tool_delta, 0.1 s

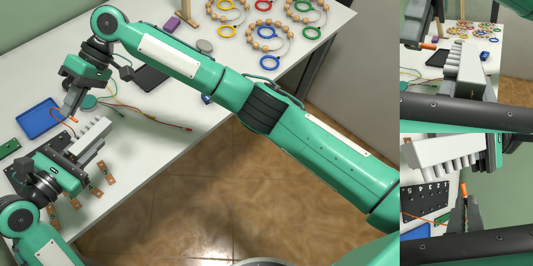R -296 532 372, -52 57 -63, -20 -80 -57, 5. L -246 577 323, 52 13 85, 83 17 -53, 25. Camera 781, -1 86 51, 100 1 0

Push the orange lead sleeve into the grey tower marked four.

R505500507500500500495 L500500500500500500476
